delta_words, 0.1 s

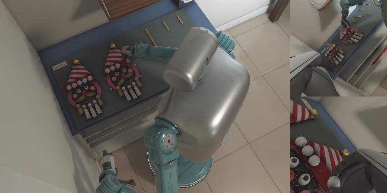R -127 1479 865, 1 100 0, -68 1 73, 21, tips 15 27 124, 24 63 125, 6 63 125. L -168 1272 214, 0 100 0, 29 0 -96, 96, tips 15 12 123, 21 -106 124, 4 -106 125. Base. Camera 1553, -2 92 39, 100 2 0

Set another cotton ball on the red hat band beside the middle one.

R left 32 down 7 near 8 tipaway 0 close 15t501509498i499494498m500498499 L right 0
